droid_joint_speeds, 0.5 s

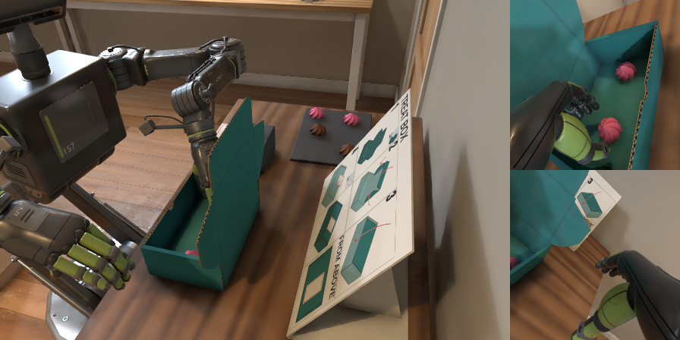R joints 87 74 -53 108 87 -76 16, 483 -333 185, 20 7 -98, 93 30 21, 96, tips 15 -12 123, 21 106 124, 4 106 125, -13 107 122, -28 104 102. L joints 96 24 -85 103 72 -68 45, 485 -29 55, 0 -1 -100, -79 62 0, 52, tips 15 -13 124, 21 -80 126, 4 -81 126, -12 -81 121, -28 -83 110. Torso joints 227. Base. Camera 874 -539 636, -38 69 -62, 89 45 -5

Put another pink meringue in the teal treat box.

[0.00, 0.00, 0.00, 0.00, 0.00, 0.00, 0.00, 0.00, 0.000, 0.000, 0.000, 0.000, 0.000, 0.000, 0.000, 0.000, 0.000, 0.000, 0.000, 0.000, 0.000, 0.000, 0.000, 0.25, 0.21, 0.12, 0.13, 0.21, -0.25, 0.12, 0.37, 0.000, 0.008, 0.000, 0.000, -0.008, 0.000, 0.000, -0.008, 0.000, 0.000, -0.008, 0.000, 0.000, -0.008, 0.000, 0.000, 0.000, 0.000, 0.000]
